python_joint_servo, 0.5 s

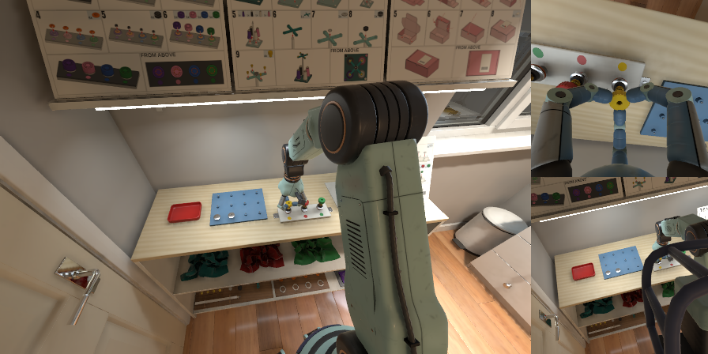R joints 14 26 105 2 42 -69, 458 -121 67, 0 0 -100, 61 79 0, 22, tips 0 -19 131, 17 9 132, -15 9 132. Torso joints 288. Base. Head -25 42. Camera 47 175 666, 67 -31 -67, -42 -91 0
arm.servo_j([0.251, 0.451, 1.834, 0.039, 0.737, -1.197])
arm.gripper.move(0.022)
arm.move_thumb(0.000, -0.019, 0.131)
arm.move_index(0.017, 0.009, 0.132)
arm.move_middle(-0.015, 0.009, 0.132)
torso.move(0.288)
base.move(0.000, 0.000, 0.000)
head.move(-0.435, 0.732)

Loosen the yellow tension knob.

arm.servo_j([0.255, 0.448, 1.835, 0.046, 0.736, -2.241])
arm.gripper.move(0.007)
arm.move_thumb(0.000, -0.015, 0.129)
arm.move_index(0.009, 0.005, 0.127)
arm.move_middle(-0.007, 0.006, 0.127)
